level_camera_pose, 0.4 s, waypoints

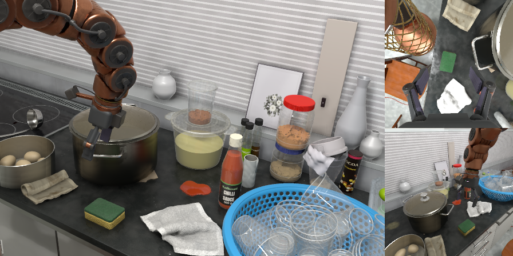R -215 505 878, -26 96 10, 26 -3 97, 83. Camera 725, 2 45 90, 100 -6 0
R446626470474596510526497597083

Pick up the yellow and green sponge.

R455649464466592519545499589082
